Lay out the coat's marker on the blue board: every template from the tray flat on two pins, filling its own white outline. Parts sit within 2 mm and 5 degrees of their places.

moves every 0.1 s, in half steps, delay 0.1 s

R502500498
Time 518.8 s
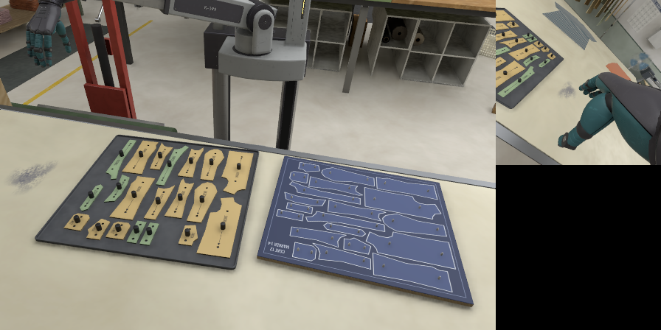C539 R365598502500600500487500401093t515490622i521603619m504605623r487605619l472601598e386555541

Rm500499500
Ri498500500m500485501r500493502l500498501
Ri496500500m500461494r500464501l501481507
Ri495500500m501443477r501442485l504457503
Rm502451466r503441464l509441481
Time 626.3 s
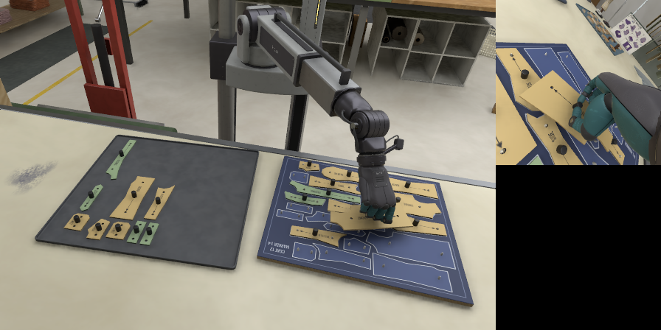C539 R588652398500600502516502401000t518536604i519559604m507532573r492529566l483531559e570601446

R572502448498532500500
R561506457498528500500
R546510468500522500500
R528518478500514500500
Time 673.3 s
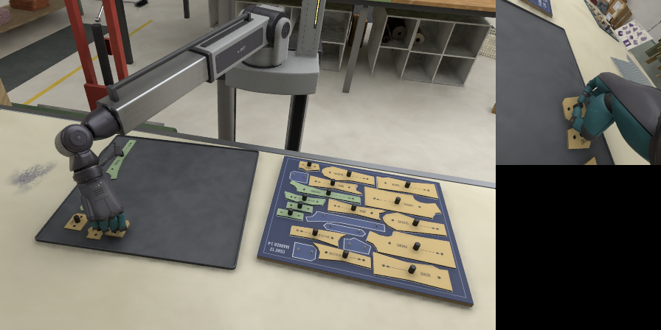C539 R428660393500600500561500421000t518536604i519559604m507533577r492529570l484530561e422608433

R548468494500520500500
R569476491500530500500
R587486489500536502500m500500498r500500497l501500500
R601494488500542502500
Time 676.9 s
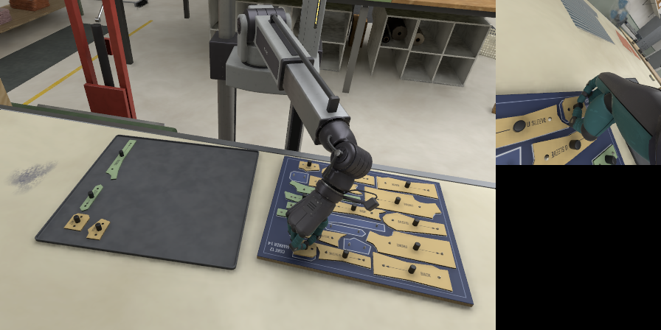C539 R541659380501600501418502443000t517536604i520559604m507533573r492529567l483531559e555606422

R498514500
hold
R498502500
hold
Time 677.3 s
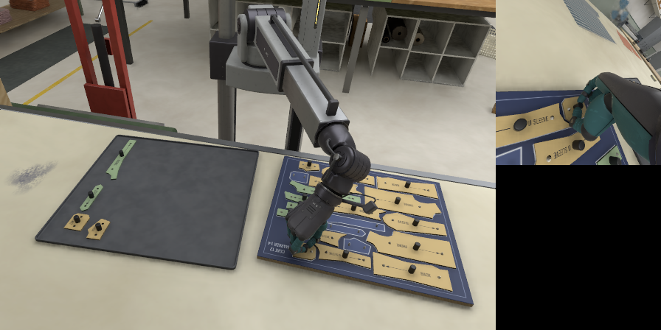C539 R541661380501600501418502443000t517536604i520559604m507533573r492529567l483531559e555609422

hold
hold
Rt500501499i500497499r500500499l500500501
Rt501500500i500499500r500500501l499500500
R498502498t500499500i500501500r499500500l501500500
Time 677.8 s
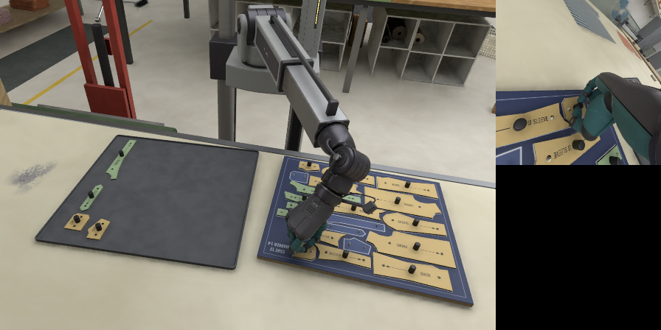C539 R541661380502600501418502443000t517536604i519559604m507533573r492529567l483530559e555609422

Rr500500499l501500500
R498498500t500498500i500501500r500500499
R498492500t500498500i500501500
R494482500t499494500i499505501m500500501r500500501l500500501
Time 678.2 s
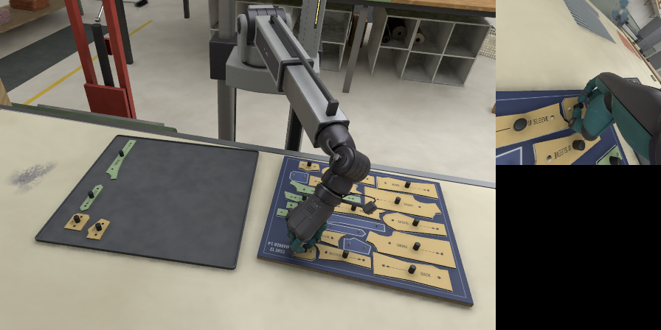C539 R541661380501600501418502443000t517534604i519561604m507533573r492529567l483530558e555609422

R490472501500498500500t500494501i499506501m500501507r500500503l500500504
R476472502500492500500t500497500m500502509l500501508
R458484503500486500500i499502500m499503509r500501503l500501506
R438496505500480500500m499503507r500501503
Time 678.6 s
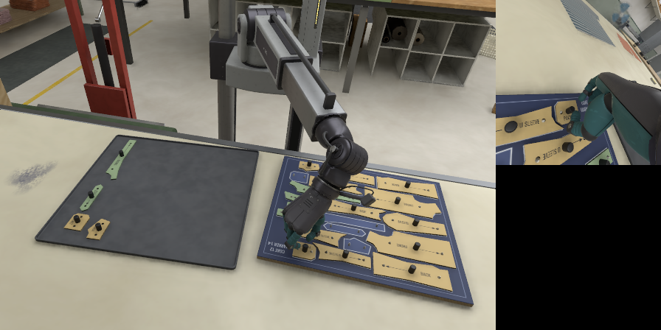C539 R538656380501600501420501440007t517528605i518566605m507534580r492529571l482531563e553605423

R420500508500474498500m500501503r500501503l500501502
R402500510500470500500m500501503r499501503l500501502
R393500512500466500500r499501503l500501502
R391500512500466500500r500501503l500501502
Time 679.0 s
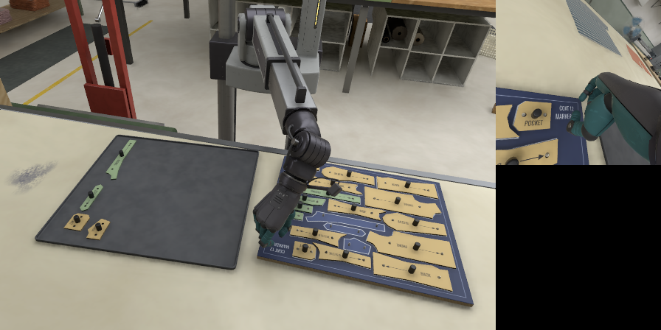C539 R521656382501600501433502426007t517529604i518567605m506536586r492530575l482532566e536604428

R389498513498466500500r500501503l500501502
R386500511498464500500l500500504
R388500511500464500500
R388500511500464500500
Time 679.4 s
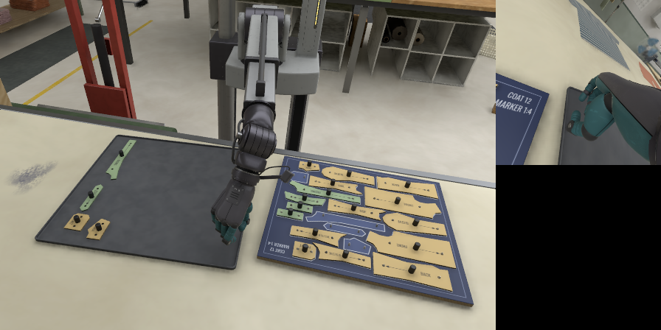C539 R498656384501600501454501411008t517529604i518567605m506536586r491532578l482532570e512604434

R389500513498466500500
R387500513498466500500
R389500513500464500500
R388500511500464500500
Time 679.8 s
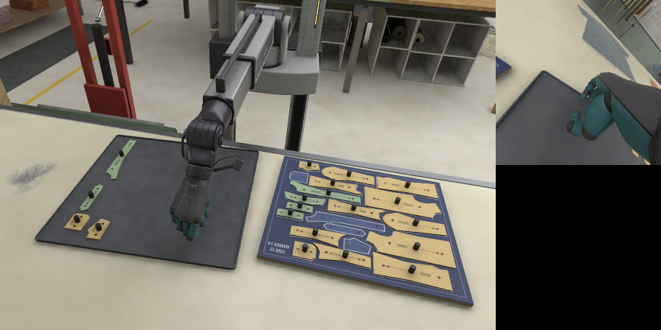C539 R475656387501600501478501403008t517529604i518567605m506536586r491532579l482532571e487604438

R390500510500464500500
R388500511500464502500
R390500510498464502500
R391502512498464500500
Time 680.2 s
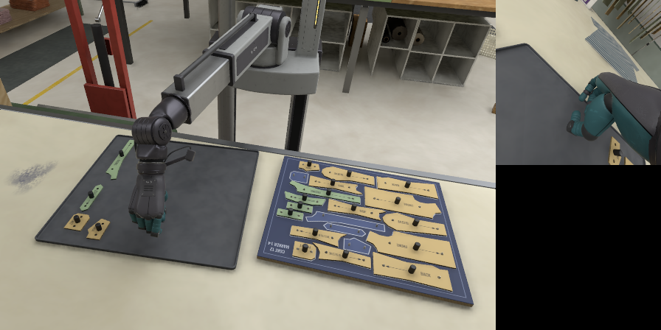C539 R453656389500600501504501400008t517529604i518567605m506536586r491532579l482532571e461604439

R389502513500464500500
R394500510500466500500
R400500510500468500500
R412502509500472500500
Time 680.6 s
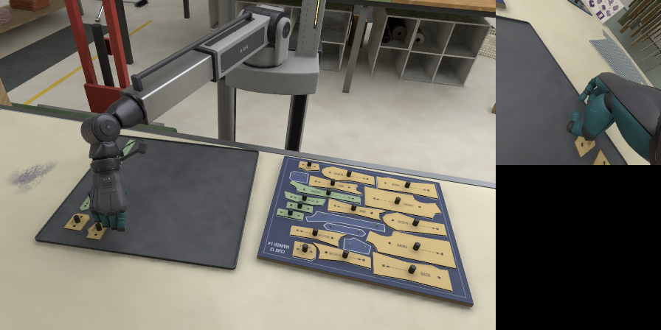C539 R430656392500600500529500404008t517529604i518567605m506536586r491532579l482532571e435605439

R428506508500478500500
R450510504500484500500
R468514502500490500500
R482512501500494500500
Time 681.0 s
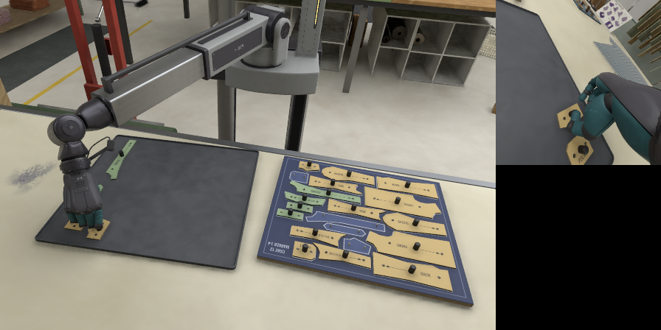C539 R417657393500600499543499410008t517529604i518567605m506536586r491532579l482532571e417606437

R492510501
R496506500
hold
hold
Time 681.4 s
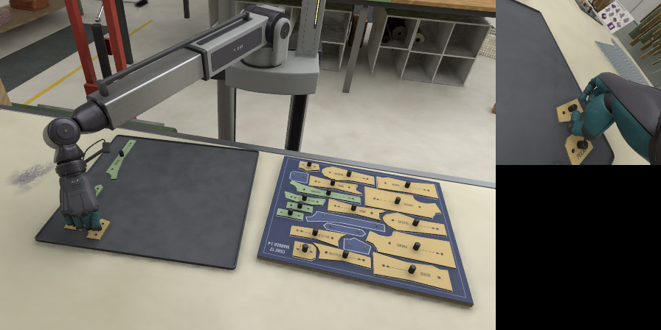C539 R415659393500600499544499410008t517529604i518567605m506536586r491532579l482532571e414608437

hold
R502510500t500504500i500497500
R504518500t500505499i500495499
R504520500t500504500i501495499
R502516498i501495499
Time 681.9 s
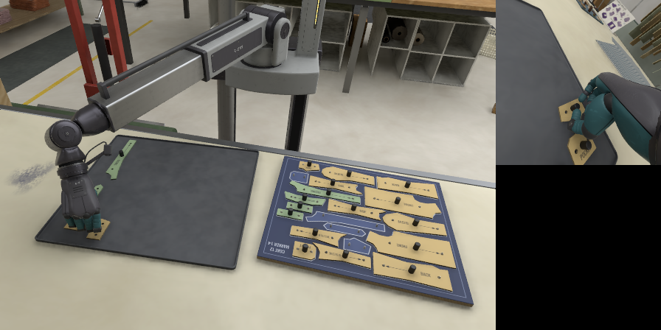C539 R415662394500600499544499410002t517532604i518563605m506536586r491532579l482532571e414610437

R500510498t500501500i501495499
Rt500502500i500495499
Rt500500499i500499500
R500500500t500501499i500498499m500500499r500499498l501500499
Rt501503498i501497498m500498496r500499496l501499496
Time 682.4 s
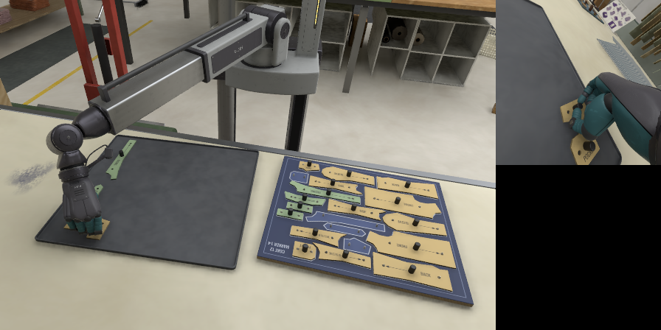C539 R416663393500600499544499410000t517533604i519559604m506536586r491532579l482532571e414612437

Rl502499496
Rt501504499i501495498m500498496r500499496l502499496
R500498500m500498496r500499496l501499496
R500492500t500503498m500499496r500499496l501499496
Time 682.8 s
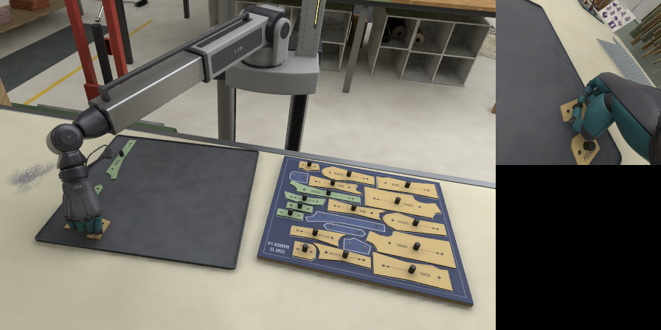C539 R416663393500600499544499410000t518535604i519558604m506534582r492530575l483531565e414612437

R500482500m500499496r500499496l501500497
R506468498502502500500m500499496r500499496l501500498
R516460499502504500500i501495497m500499496r500499496l500501498
R534462497500510500500
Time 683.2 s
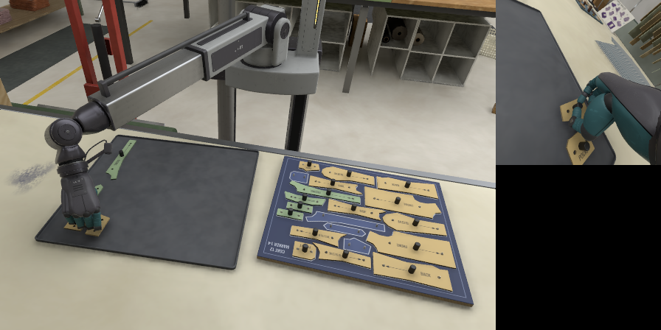C539 R416659393500600500544500410000t518535604i519558604m506532577r492529570l484530561e415608437

R552468496500516500500m500500497r500500496l500501499
R576476494500522500500
R592486495500528500500
R606492494500532500500
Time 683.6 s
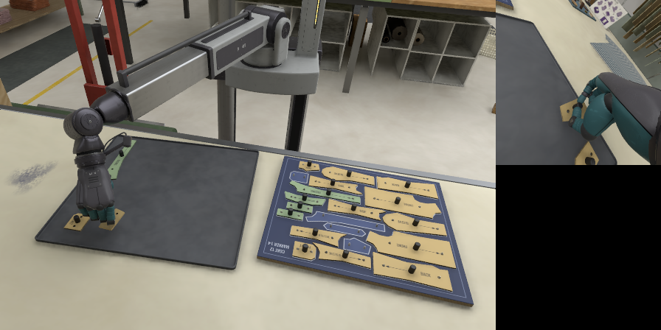C539 R429653393500600500532500405000t518535604i519558604m506532573r492529567l483531559e427602438

R614498493500534500500r500500497
R618500493500534500500
R618500493500534500500
R616500493500534500500
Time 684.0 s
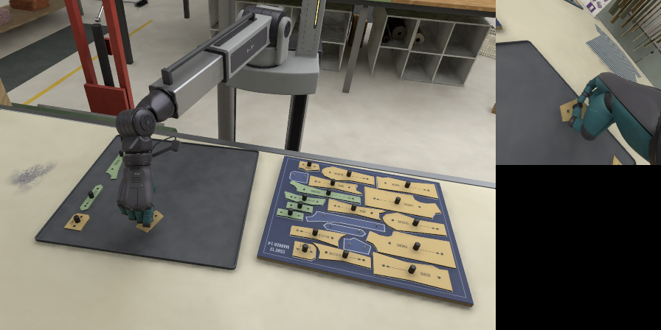C539 R452652391500600500507500400000t518536604i519558604m506532573r492529566l483531559e453601441

R616500493500536500500
R618500493500536500500
R616500493500536500500
R614500493502534500500
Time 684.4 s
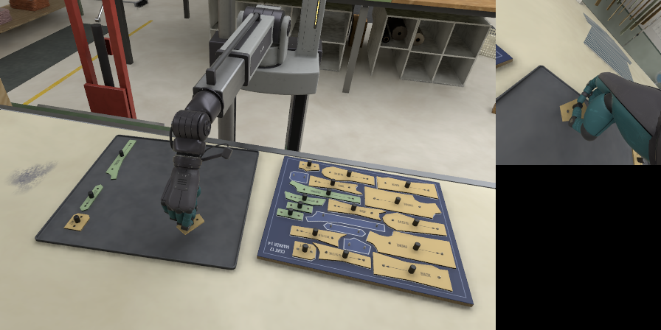C539 R476652390500600500482500402000t518536604i519558604m506532573r492529566l483531559e480601442

R618500493502536500500
R616500491500534500500
R616500491500534500500
R614500493500536498500
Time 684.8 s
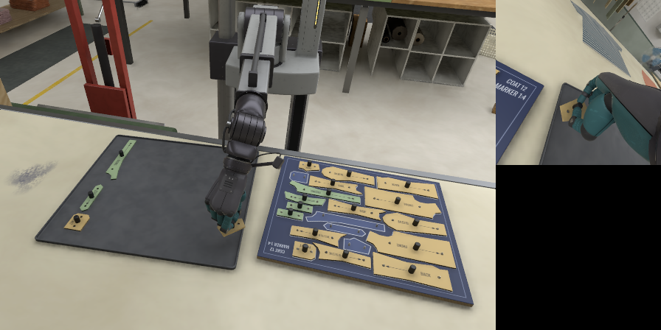C539 R500652389500600501458500409000t518536604i519558604m506532573r492529566l483531559e507601440

R616500493500536498500
R614500493500536500500
R614500491502536500500
R616500493502536498500
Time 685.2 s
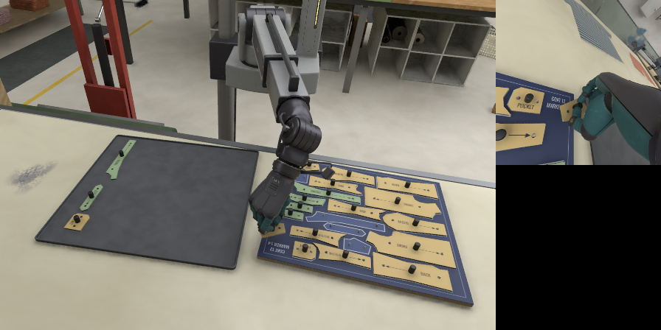C539 R525652388500600500436500423000t518536604i519558604m506532573r492529566l483531559e532601436

R616500493500534498500
R616500493500534500500
R614500491502534500500
R608500492502534498500
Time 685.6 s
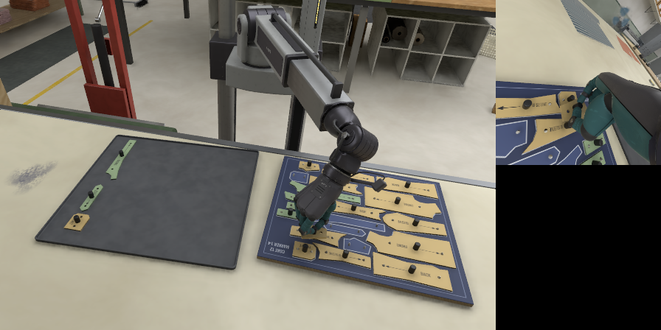C539 R549652386500600500419501442000t518536604i519558604m506532573r492529566l483531559e558601430

R598500494500530498500
R582504496500526498500
R562510495502520500500
R540520497502512500500
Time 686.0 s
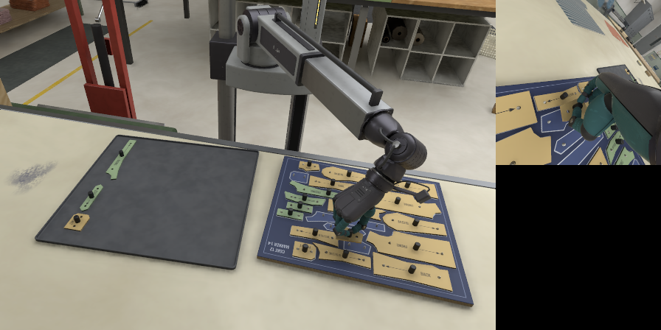C539 R568653385501600500408501460000t518536604i519558604m506532573r492529566l483531559e580602423

R526524498500506498500
R512522499500504498500
R504514498
hold
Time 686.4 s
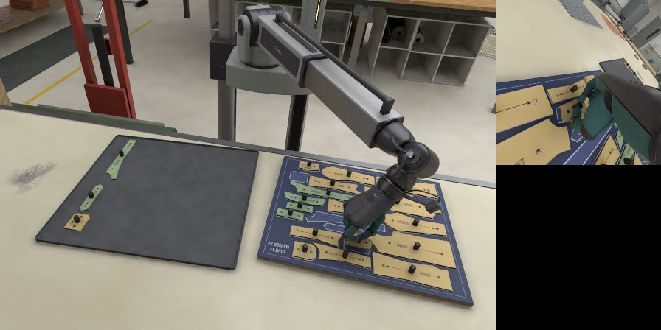C539 R573657385501600501406502465000t518536604i519558604m506532573r492529566l483531559e586605420

R498502500
hold
hold
R498500498500498500500
R496504498498496500500
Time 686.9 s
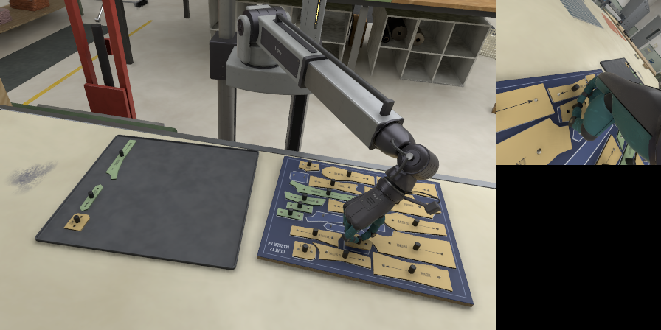C539 R574658385502600501407502464000t518536604i519558604m506532573r492529566l483531559e586606420

R496510500
R496514500t499502499
R498512500
R498508500
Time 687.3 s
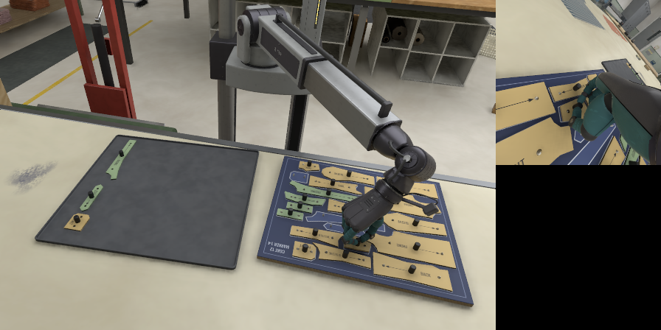C539 R573660385501600500407501463000t518535604i519558604m506532573r492529566l483531559e586608421

R498504500
hold
hold
Rt500501499i500497498r500500499
R498502498t500501500i500500501r500500499l499500500
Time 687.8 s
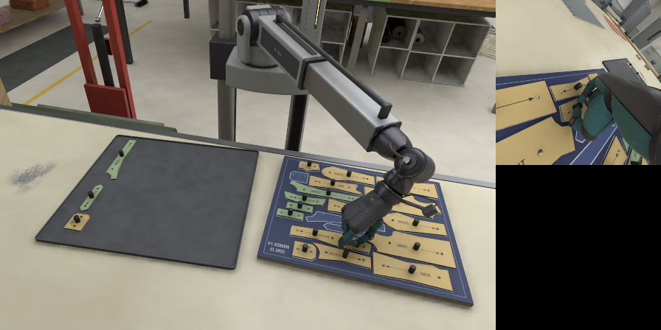C539 R573661385501600500407501463000t517535604i519558604m506532573r492529566l483531559e586609421

Rt500499500i500501500r499500500l500500499
Rr499500500l501500500
R498498500t500498500i500501500r501500500l501500500
R498494500i500501500r501500500
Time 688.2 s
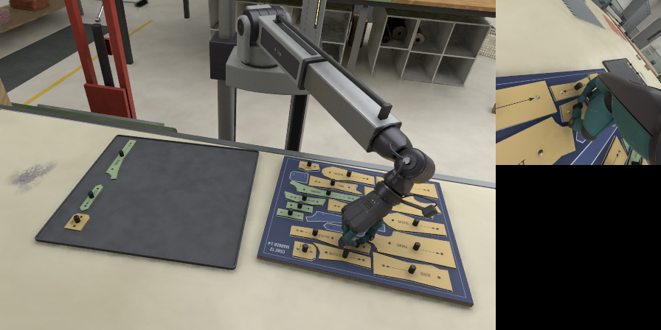C539 R573661385501600500407501463000t518534605i519560604m506532573r492529566l483531558e586609421

R496484500t500495500i500505501m500500501l500500501
R490472501500498500500t500494500i499507501m500501507r499500504l499501504
R474472502500494500500t500496499m500503509r499499506l500500508
R456484501500490500500i499502500m500503509r499500506l500500505
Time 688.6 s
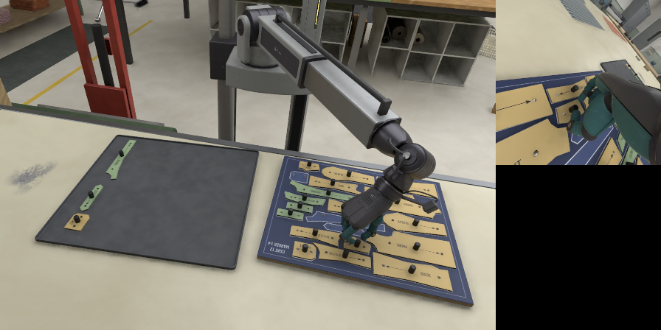C539 R572657385501600500408501462006t518528605i519566606m506533578r492529569l482531561e585606421

R434496503500486498500m500502506l500500506
R412500507500480500500m500501503r500501503l500500505
R394498510500476500500m500501503
R384498511500472500500r500501502l500501502
